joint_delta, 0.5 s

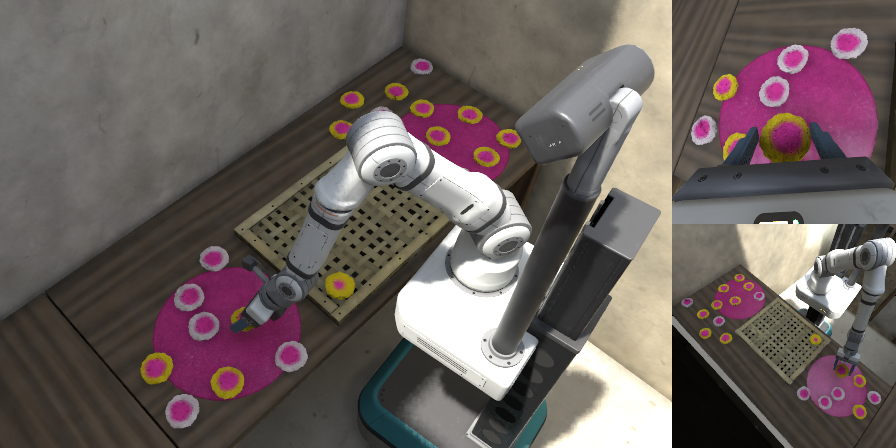R joints -53 37 124 46 -19 -4, 424 402 89, 49 27 -83, 21 -96 -19, 73. Torso joints 544. Base. Camera -155 822 1360, 36 -47 -80, -79 -62 1

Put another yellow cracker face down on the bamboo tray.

R608430518469731579497 B500500500
